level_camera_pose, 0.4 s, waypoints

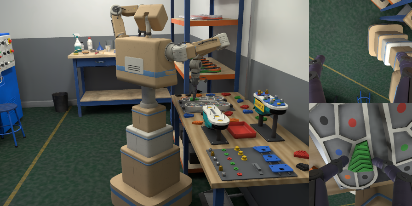R 273 594 2021, -2 100 1, -24 0 -97, 42, tips 0 -29 146, 0 29 146. L -103 265 2463, 0 100 0, 68 0 -73, 126, tips 0 75 146, 0 -74 147. Base. Camera 649, -1 30 95, 100 2 0
R568648755498600501476500403042t500500500i500500500 L474566866500600500568500427126t500500500i500500500 B500500500

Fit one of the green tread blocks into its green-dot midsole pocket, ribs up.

R568646755500600501476500403042i500501500
